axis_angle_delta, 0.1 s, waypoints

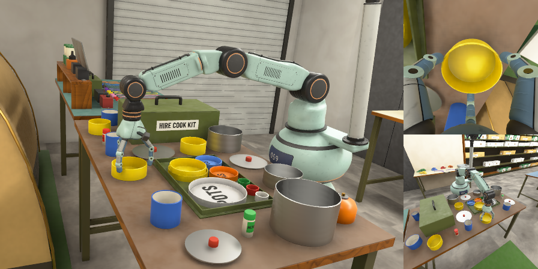R 674 -25 46, -1 0 -100, 97 -26 -1, 114, tips 0 -63 147, 58 33 147, -57 33 147. Base. Camera 976 1065 490, -44 -85 -28, -90 43 9

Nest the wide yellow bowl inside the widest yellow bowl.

position: 0.0 0.0 0.1; rotation: -0.13 -0.05 0.99 0.5; gripper: 9.7; thumb: 0.0 0.7 0.2; index: -1.9 -1.1 0.1; middle: 1.9 -1.1 0.1
base: 0.0 0.0 0.0
